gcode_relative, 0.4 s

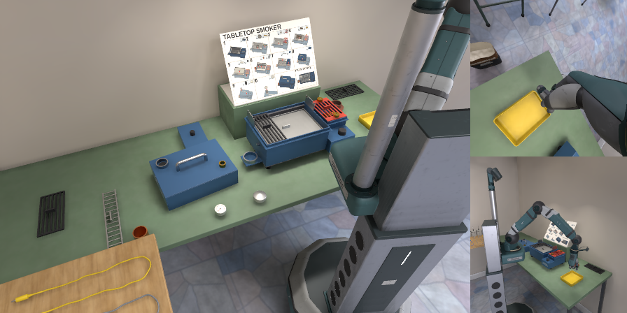R 487 -293 187, 43 39 -82, -73 -39 -57, 0, tips 47 63 109, 20 47 121, 5 41 112. Base. Camera -609 542 960, 72 -3 -69, -7 -100 -3

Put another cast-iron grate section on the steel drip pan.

M100 (base) 93.1 9.3 12.0
